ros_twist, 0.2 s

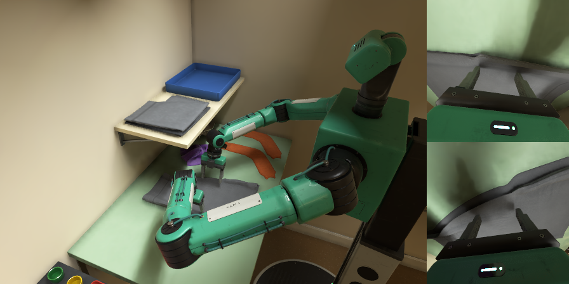R 594 -34 45, -4 19 -98, -99 -17 1, 80. L 567 163 42, 4 -26 -97, 98 18 0, 80. Base. Camera 63 836 953, 43 -71 -56, -85 -53 2

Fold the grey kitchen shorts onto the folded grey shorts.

right_twist: {linear: {x: 0.042, y: 0.012, z: -0.015}, angular: {x: 0.02, y: 0.00, z: 0.00}}
right_gripper: {position: 0.080}
left_twist: {linear: {x: -0.002, y: -0.005, z: -0.013}, angular: {x: 0.00, y: 0.00, z: 0.00}}
left_gripper: {position: 0.080}
cmd_vel: {linear: {x: 0.000, y: 0.000}, angular: {z: 0.00}}
